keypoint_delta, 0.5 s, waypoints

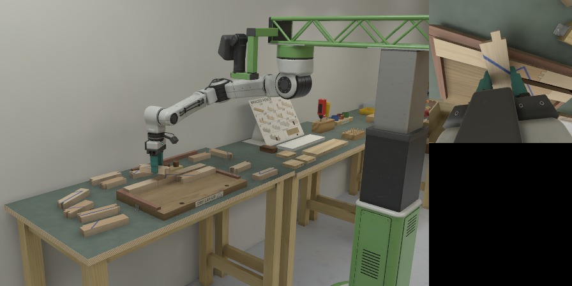R -237 576 1719, 0 100 -1, 26 1 96, 41. Base. Camera 677, 0 26 97, 100 -1 0

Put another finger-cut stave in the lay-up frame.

R537503486540500514460500487 B500500500
